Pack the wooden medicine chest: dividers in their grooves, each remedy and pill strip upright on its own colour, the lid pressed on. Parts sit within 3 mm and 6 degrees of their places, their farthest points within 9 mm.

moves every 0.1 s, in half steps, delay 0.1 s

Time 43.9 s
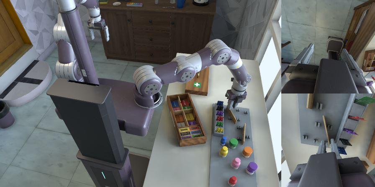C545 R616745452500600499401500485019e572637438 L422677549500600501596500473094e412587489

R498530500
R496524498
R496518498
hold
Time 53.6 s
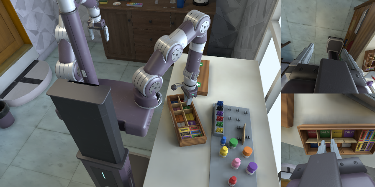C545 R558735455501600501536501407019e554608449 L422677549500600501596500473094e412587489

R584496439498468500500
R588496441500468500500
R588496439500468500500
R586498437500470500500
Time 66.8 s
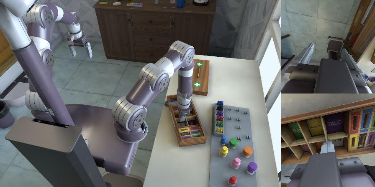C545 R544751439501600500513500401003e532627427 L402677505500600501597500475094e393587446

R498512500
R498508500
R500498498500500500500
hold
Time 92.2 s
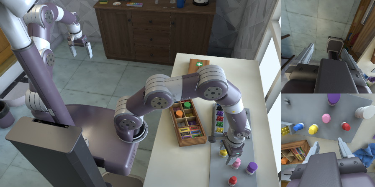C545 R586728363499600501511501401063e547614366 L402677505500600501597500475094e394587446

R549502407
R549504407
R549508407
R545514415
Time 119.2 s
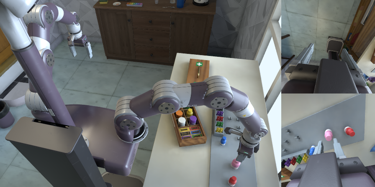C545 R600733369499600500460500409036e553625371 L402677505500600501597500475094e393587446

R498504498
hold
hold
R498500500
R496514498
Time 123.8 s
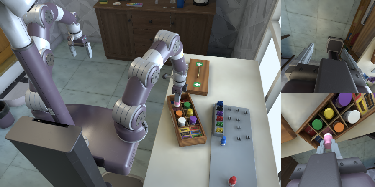C545 R538729460500600500462500408023e517614429 L402677505500600501597500475094e393587445

hold
hold
hold
R500512498
R500528500
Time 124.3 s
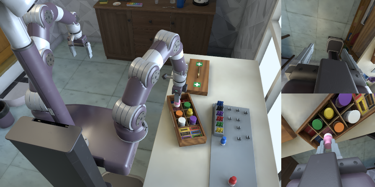C545 R538731460500600500462500408023e517615429 L402677505500600501597500475094e393587445

R500540498
R500544498
R500538498
R498526498
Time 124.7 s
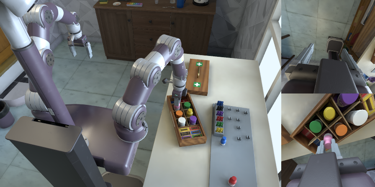C545 R539740460500600500462500408023e519622432 L402677505500600501597500475094e393587445

R498518498
R498514498
R498508498
hold
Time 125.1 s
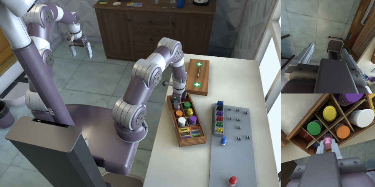C545 R539743460500600500462500408023e520625433 L402677505500600501597500475094e393587445

hold
R500498500
hold
hold
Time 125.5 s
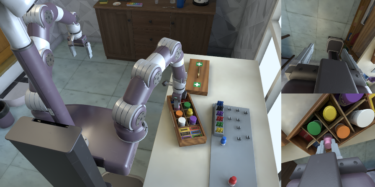C545 R539743461500600500462500408023e520625433 L402677505500600501597500475094e393587445

hold
R498500496500500500519
hold
hold
hold
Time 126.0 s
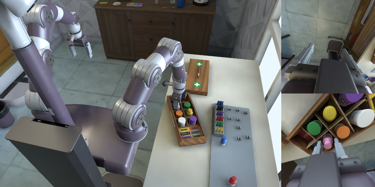C545 R539743460500600500462500408042e520625433 L402677505500600501597500475094e393587445

R500496500
R498482498
R498466496
R504454484
R512446466500498500500
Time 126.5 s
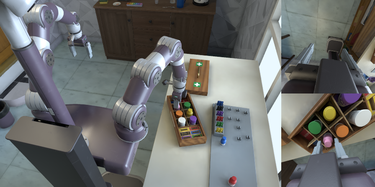C545 R539739460500600500462500407042e519619431 L402677505500600501597500475094e393587445

R527452440500496500500
R537464416498494500500
R543476405498494500500
R545486401500494500500
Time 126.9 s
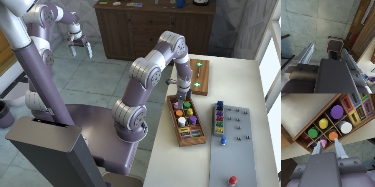C545 R545729446500600500465500406042e524610419 L402677505500600501597500475094e393587445

R543494401500494500500
R543496401498494500500
R545498399498496500500
R543500397498496500500
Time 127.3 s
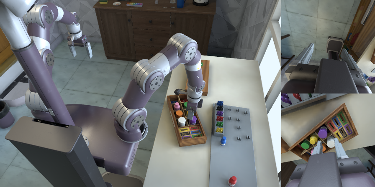C545 R555728424500600501469501405042e532608406 L402677505500600501597500475094e393587445

R545498399498494500500
R545498399498494500500
R545498401500494498500
R545498401500494498500
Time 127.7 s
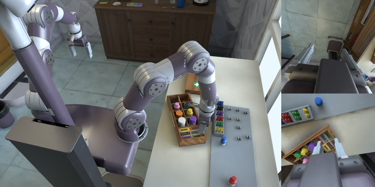C545 R565728402499600501473500404042e538608391 L402677505500600501597500475094e393587446

R545500399498494498500
R545500399498494500500
R545500399498494500500
R545500399498494498500
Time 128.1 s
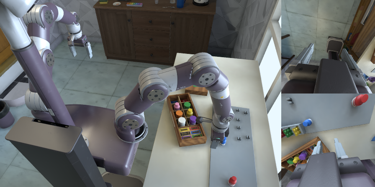C545 R576728380499600501478501402042e543610376 L402677505500600501597500475094e393587446

R545502399498494498500
R545506399498494498500
R541512407
R537518416500496500500
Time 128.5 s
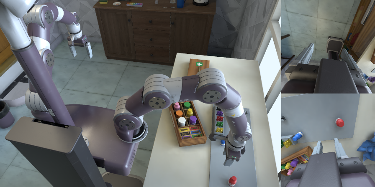C545 R586729359500600501482500402042e546616363 L402677505500600501597500475094e394587446

R525524440
R512528466498498498500
R504522486
R500512496
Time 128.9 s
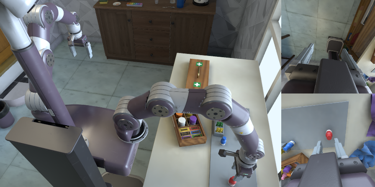C545 R590735348499600501484501401042e549623357 L402677505500600501597500475094e393587446

hold
hold
hold
R498516498
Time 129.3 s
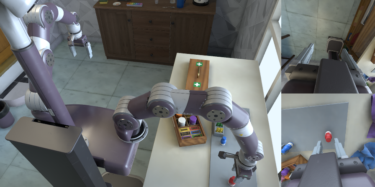C545 R591736348500600500484500401042e549624357 L402677505500600501597500475094e393587446

R498532496
R498536496
R498530498
R498524500
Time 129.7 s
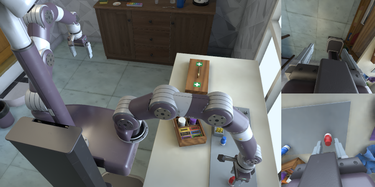C545 R591744347500600500484500401042e551630356 L402677505500600501597500475094e393587446

R498518500
hold
hold
hold
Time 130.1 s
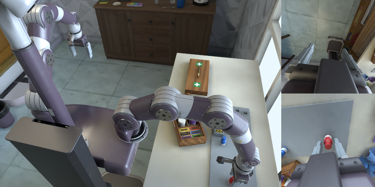C545 R591746347500600500484500401042e552632356 L402677505500600501597500475094e393587446

hold
R498498500500500500460
R498498500500500500460
R498498498500500500469
R496502498
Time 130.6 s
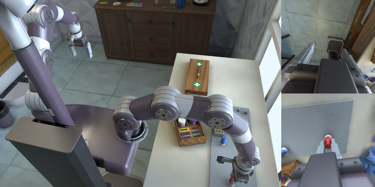C545 R591746347500600500484500401020e551632356 L402677505500600501597500475094e393587446

R496492500
R496472502
R494448514500498500500
R488430536
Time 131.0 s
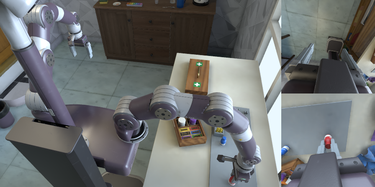C545 R590740349500600500485500401019e550626358 L402677505500600501597500475094e393587446

R479430560500496500500
R473444580500494500500
R471462592502494502500
R469474598502494502500
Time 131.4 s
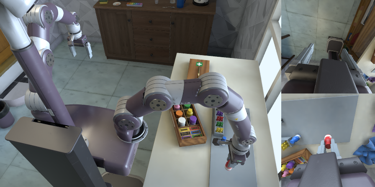C545 R585728365500600499488499401019e546614368 L402677505500600501597500475094e393587446

R469482602502494500500
R467490602502492500500
R467492604502492500500
R467494604502494500500
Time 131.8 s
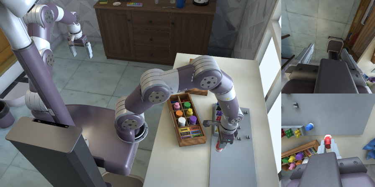C545 R579726388501600500493500400019e542609383 L402677505500600501597500475094e394587446

R467494602502494502500
R467494602502492500500
R467496604502492500500
R467496604502494500500
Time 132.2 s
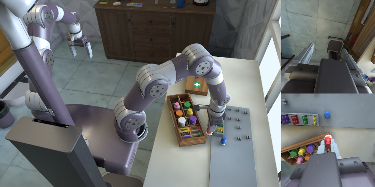C545 R573725407501600500498500400019e539608393 L402677505500600501597500475094e394587446

R469494604502494500500
R467494604502492500500
R467496604502492500500
R469494604502494500500
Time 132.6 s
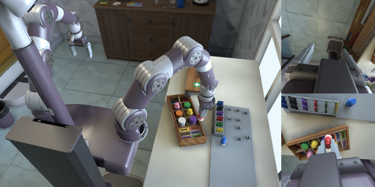C545 R566724430501600500503500400019e533609407 L402677505500600501597500475094e394587445

R469496604502494502500
R469496604502492502500
R469498604502492500500
R467502604502494500500
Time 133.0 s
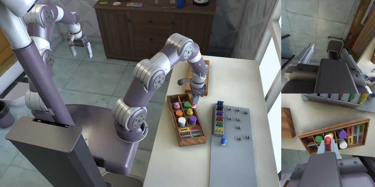C545 R559724456500600500509500400019e526614423 L402677505500600501597500475094e393587445

R469506598502494500500
R473512590502494500500
R477520570502496500500
R485528542
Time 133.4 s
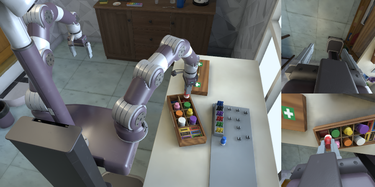C545 R553727475500600499513500401019e522623433 L402677505500600501597500475094e393587445

R494524518502498500500
R498514504
R500504500
hold
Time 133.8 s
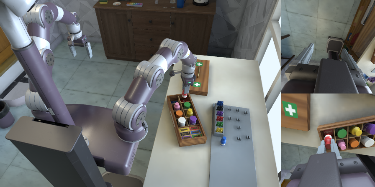C545 R552730477500600500514500401019e522627434 L402677505500600501597500475094e393587445

hold
R500514496
R500530496
R500540496
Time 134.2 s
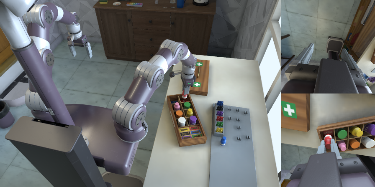C545 R552734477500600500514500401019e523630435 L402677505500600501597500475094e393587445

R500544498500500498500
R498538498
R498526498
R498520498
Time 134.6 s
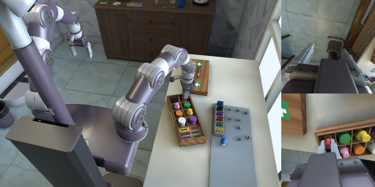C545 R552743477500600500514500401019e523637436 L402677505500600501597500475094e393587445

R500514498
R498506498
R498502498
hold
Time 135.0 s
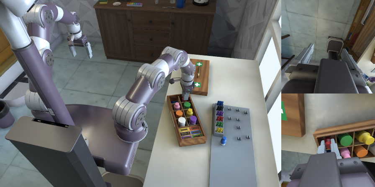C545 R553745477500600500514500401019e524638437 L402677505500600501597500475094e393587445

hold
R500498498
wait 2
R498498498
R498498498500500500512
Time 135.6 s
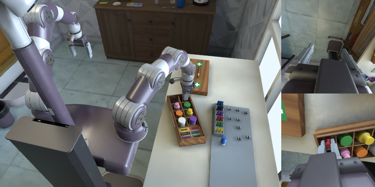C545 R553745477500600500514500401019e524638436 L402677505500600501597500475094e393587445

hold
hold
hold
R498492500
R498474498
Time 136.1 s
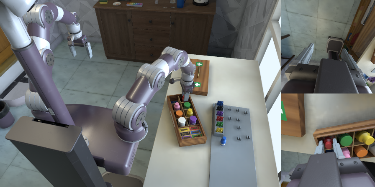C545 R553745477500600500514500401031e524638436 L402677505500600501597500475094e393587445

R500458492
R508446478
R521444458500502500500
R535454432
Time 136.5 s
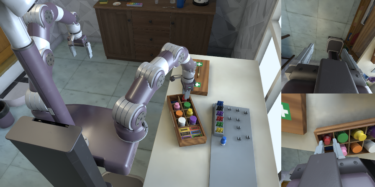C545 R554735474501600500513500401031e524628433 L402677505500600501597500475094e393587445

R543468413
R547478405
R549488403
R551494403498502500500
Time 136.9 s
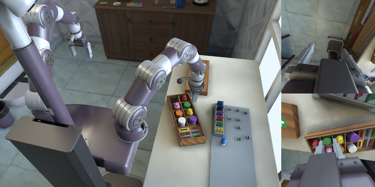C545 R564729455500600501513501401031e531619421 L402677505500600501597500475094e393587445

R549498403
R549498403
R549498401500500500500
R549500403500502500500
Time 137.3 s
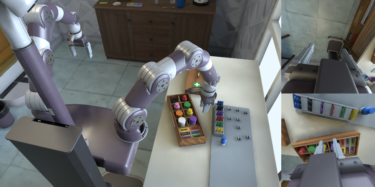C545 R575729434500600501512501401031e539618409 L402677505500600501597500475094e393587445

R549502403
R549504403
R549508407
R543514415
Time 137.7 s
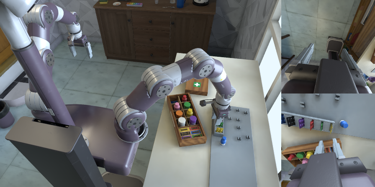C545 R586730413500600501511501401031e545619396 L402677505500600501597500475094e393587445

R535520430
R521528454
R510528478
R502516492
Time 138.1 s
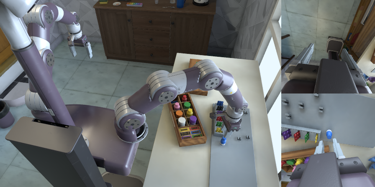C545 R593735401499600501511501401031e550625390 L402677505500600501597500475094e393587446

R498506496
hold
R498498498500502500500
hold
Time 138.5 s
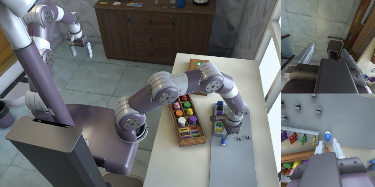C545 R593737400500600500511500401031e550626390 L402677505500600501597500475094e393587446

hold
R500514502
R500530504
R500534502
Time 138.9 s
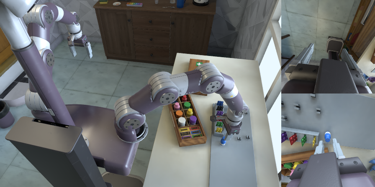C545 R594739400499600500510500401031e551629390 L402677505500600501597500475094e393587446

R498530500
R498522498
R496516498
R498508498
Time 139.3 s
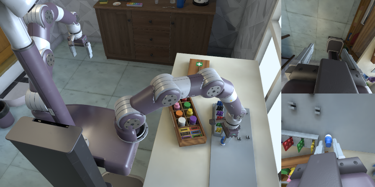C545 R594746401499600500510500401031e552634391 L402677505500600501597500475094e393587446

hold
hold
hold
R498498500500500498468
hold
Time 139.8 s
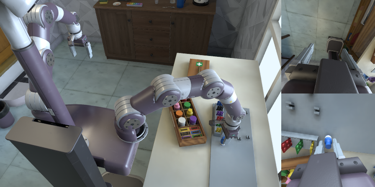C545 R594747401500600500510500401031e552634391 L402677505500600501597500475094e393587446

R498496500500500500500
R498496498
R498486498
R498468498
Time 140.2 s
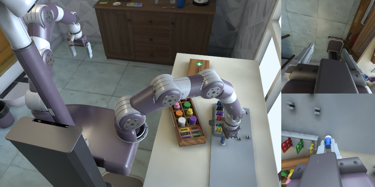C545 R594746401500600500510500401020e552633391 L402677505500600501597500475094e393587446

R496450502
R492438506
R482432520
R463432544
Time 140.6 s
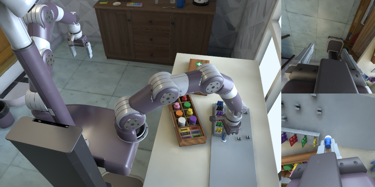C545 R593735402501600500510500401020e548623392 L402677505500600501597500475094e393587446

R447442563500498502500
R437458577
R433476583
R431486583
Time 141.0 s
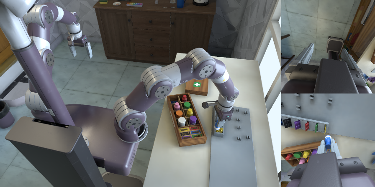C545 R582724417500600500511500401020e539613401 L402677505500600501597500475094e393587446

R431492585
R431496585502498500500
R429498585
R429500585
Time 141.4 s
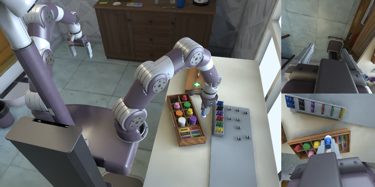C545 R567723436501600500512500401020e531611412 L402677505500600501597500475094e394587445

R431500587
R431500587500498502500
R431502587
R431506587
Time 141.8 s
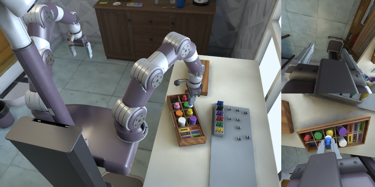C545 R552723455500600499513499401020e522612424 L402677505500600501597500475094e393587445

R433510581
R439516573502498500500
R453522555
R472530534
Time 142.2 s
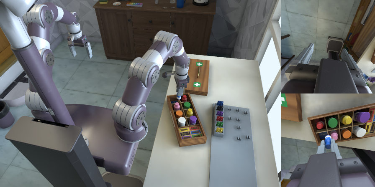C545 R539726472500600499513499401020e514618433 L402677505500600501597500475094e393587445

R488526516
R496516504
hold
R498500496
